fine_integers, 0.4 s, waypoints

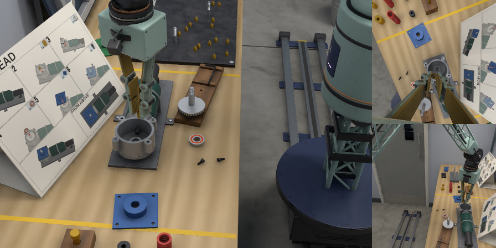R 675 519 149, -1 0 -100, 88 -47 -1, 16. Camera 485 1420 889, 7 -75 -66, -100 -9 0
67468,51928,14888,-26873,-16206,188,1640

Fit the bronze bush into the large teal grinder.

69038,52339,11853,-25166,-18842,-37,0
